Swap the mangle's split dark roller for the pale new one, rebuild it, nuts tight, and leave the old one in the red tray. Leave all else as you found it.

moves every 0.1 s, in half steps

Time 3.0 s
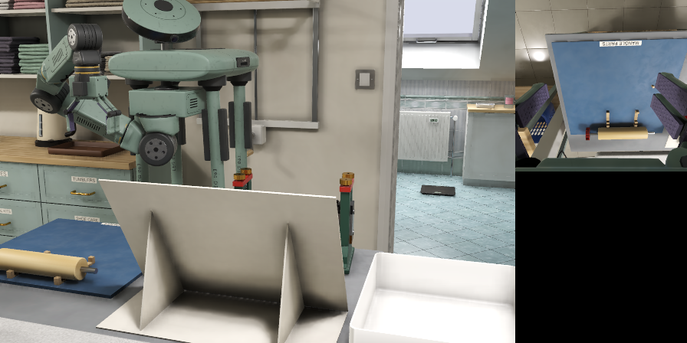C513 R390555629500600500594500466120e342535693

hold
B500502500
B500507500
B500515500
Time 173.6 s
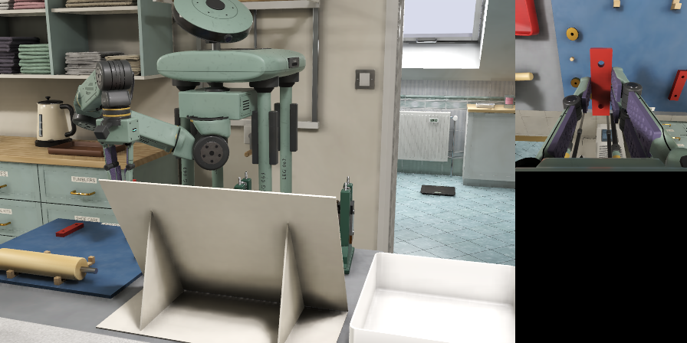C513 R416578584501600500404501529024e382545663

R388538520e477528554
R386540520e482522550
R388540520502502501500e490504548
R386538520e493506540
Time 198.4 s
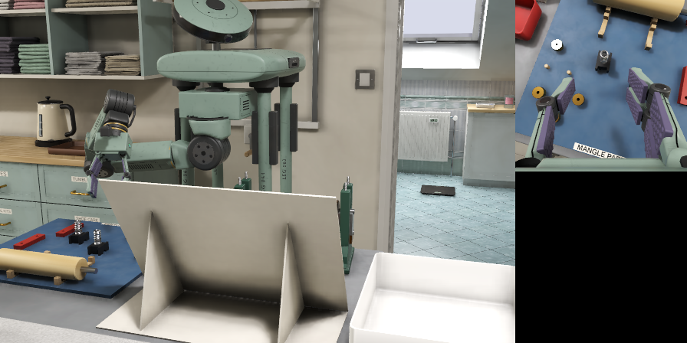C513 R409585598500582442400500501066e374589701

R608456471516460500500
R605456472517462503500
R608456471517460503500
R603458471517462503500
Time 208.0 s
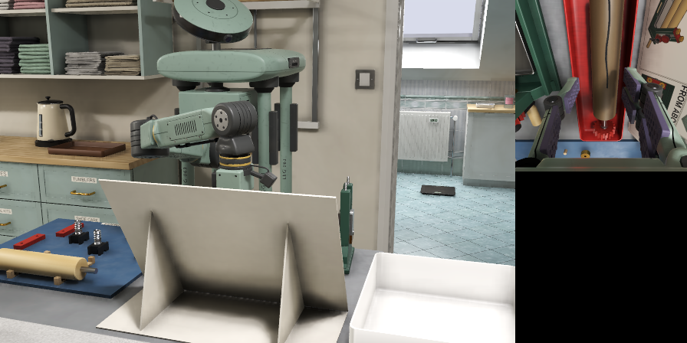C513 R488593535500600500468500405055e433554604

R439418513
R409448516
R390478516
R382496514
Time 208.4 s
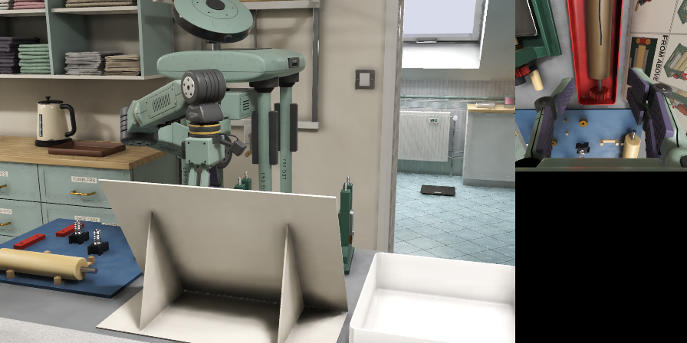C513 R470580538500600499468500405068e423548610

R381502513
R383500509
R379500507
R378500506
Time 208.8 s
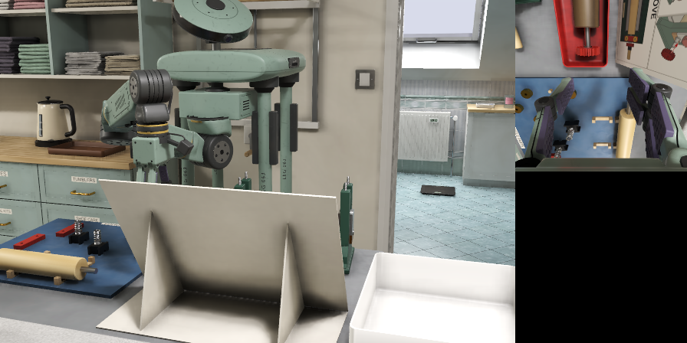C513 R443580540500600500468500405068e410549619

R381502504
R379500500
R378500497
R380506494
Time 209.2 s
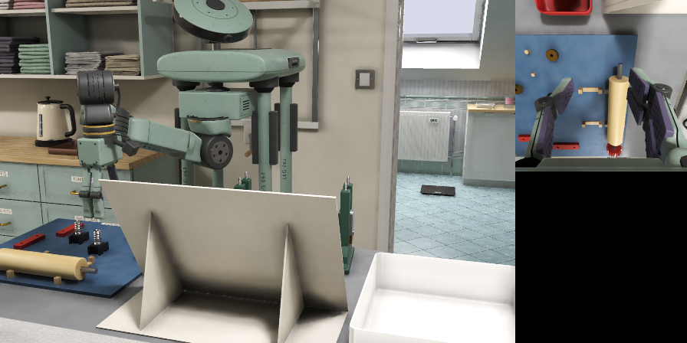C513 R416580540501600500468500405068e403550624

R385516490
R407530489
R442542491
R473540495
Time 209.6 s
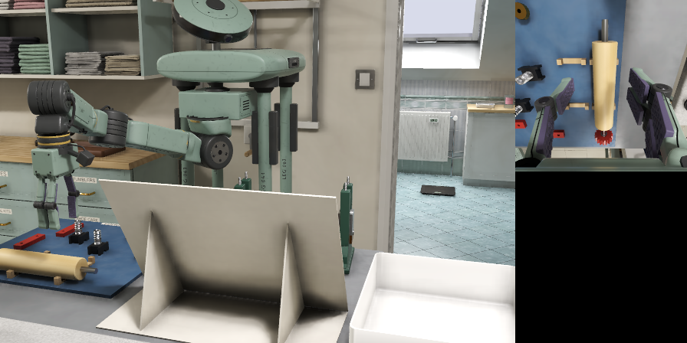C513 R396586538501600500468501405068e402553624

R491520499
hold
hold
hold
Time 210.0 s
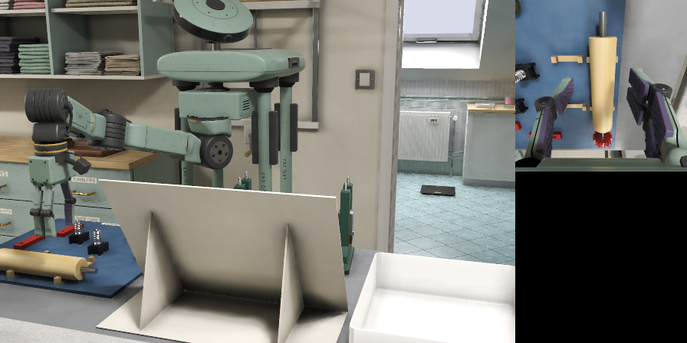C513 R395589538500600500468500405068e401554624

hold
hold
R501500498
R501502498
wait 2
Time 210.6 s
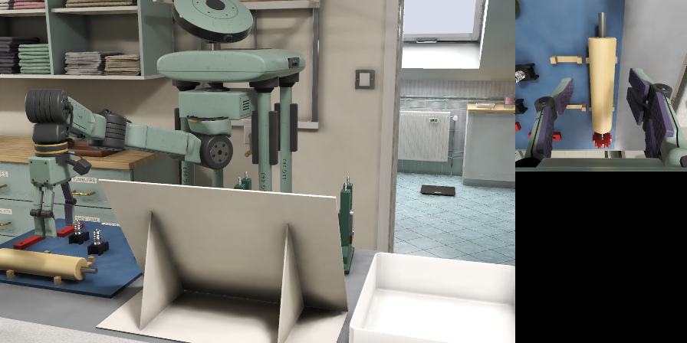C513 R395589538500600500468500405068e401554624

hold
R477512507
R452526514500498500500
R440534518
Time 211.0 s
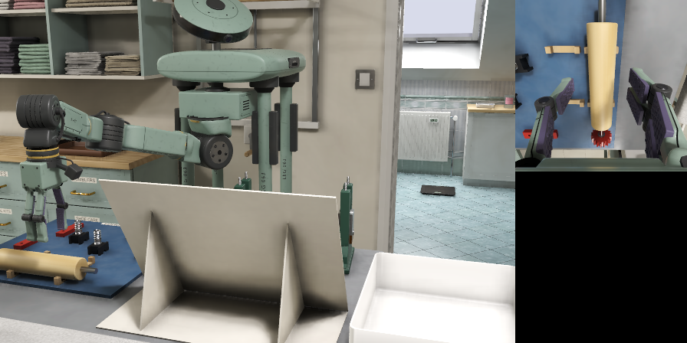C513 R388593540500600500469500405068e399556626

R445538518
R463550511
R486564503
R498566499
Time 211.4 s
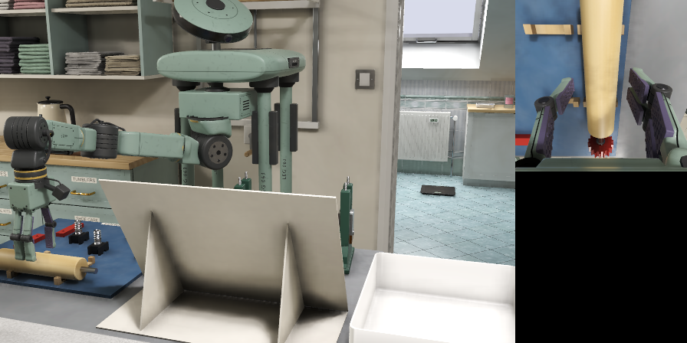C513 R382605542500600500469500405068e395561629

R500556500
R500534500
R500516500
R500506500
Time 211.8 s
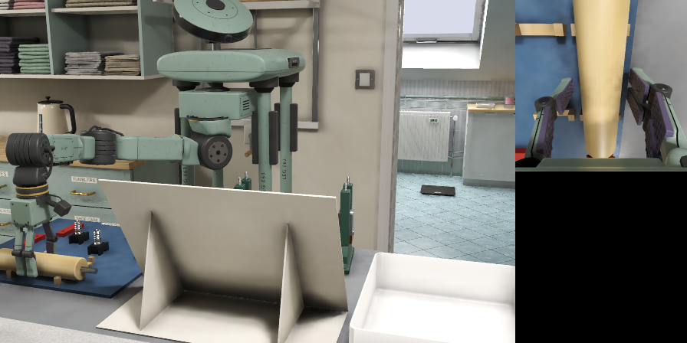C513 R382612541500600500469500405068e393566630

hold
hold
R500498500500500500460
R500498500500500500460
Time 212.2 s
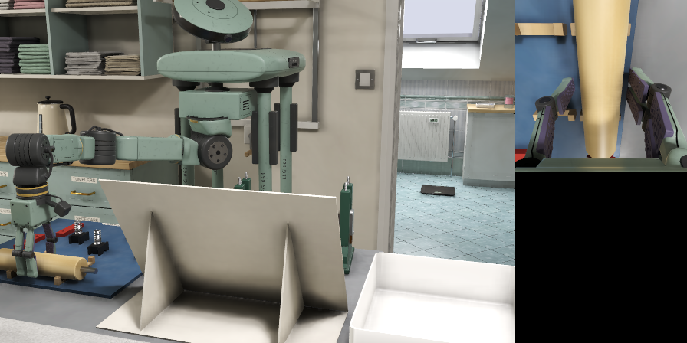C513 R382612542500600500469500405067e393566630

R500500500500500500460
R500500500500500500460
R500500500500500500460
R500500500500500500490
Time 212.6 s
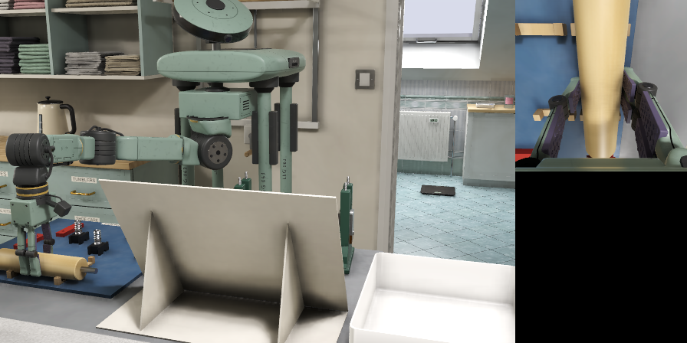C513 R382612541500600500469500405047e393566630

R500500500500500500490
R500500500500500500490
hold
hold
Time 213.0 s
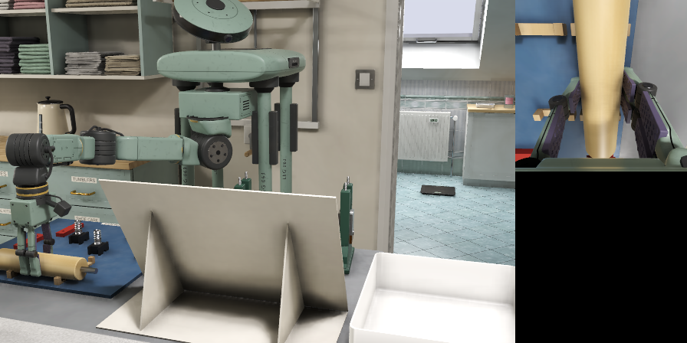C513 R382612541500600500469500405047e393566630

R500468500
R499432502
R503400507
R508390514
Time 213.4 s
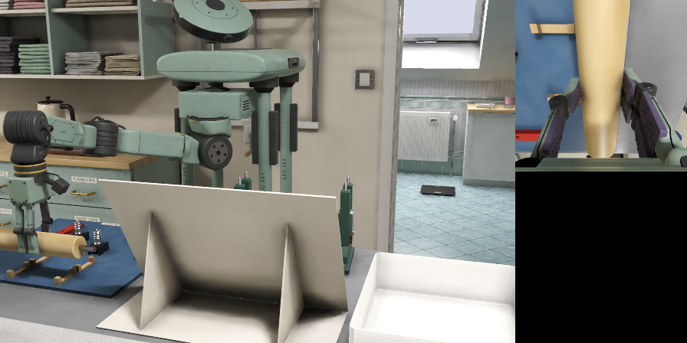C513 R382597542500600500469500405047e395560629

R514398536
R520420561
R525438580500498500500e461462577
R530450590e460468588
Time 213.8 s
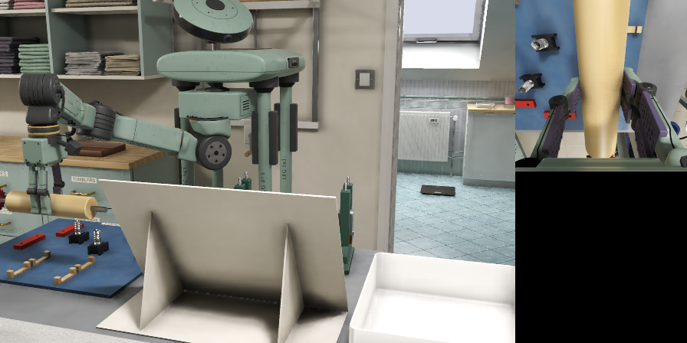C513 R387581556499600499470499405047e390550640

R533458597e463476585
R533460597e470482582
R533460597503498499500e477482582
R536460591e484482574
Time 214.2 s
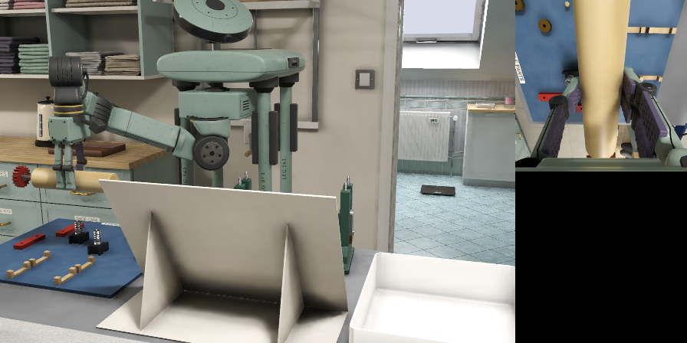C513 R394573577499600499470499405047e383546659

R546462588501498498500e488484567
R557462580e495482560
R571464565e503480539
R586468551503498499500e507476520
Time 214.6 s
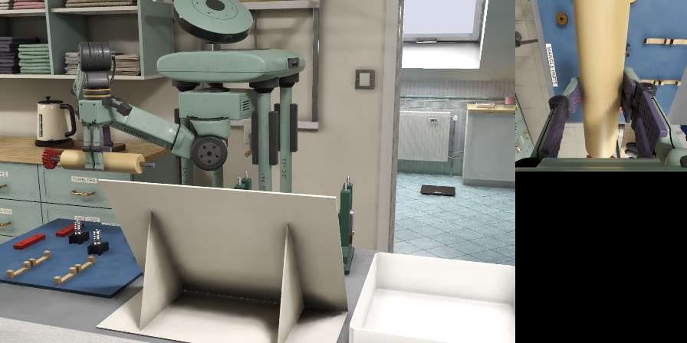C513 R408566593500600499471499404047e381542672

R599474529e514472497
R602480509501498498500e519470476
R606486491e522474459
R606490479e525482438
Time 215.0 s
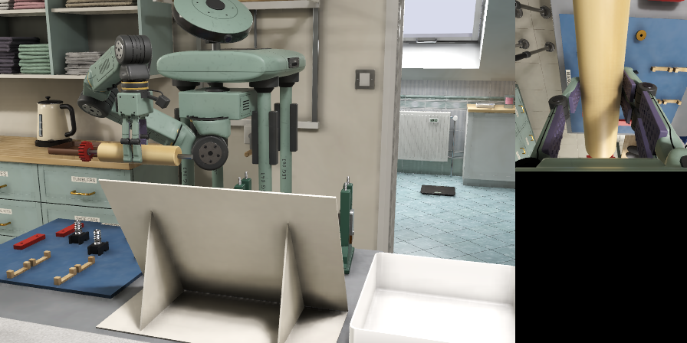C513 R430563595500600500472500404047e385535668

R604494474501498498500
R604494469
R602492470498498499500
R602492470e543486428
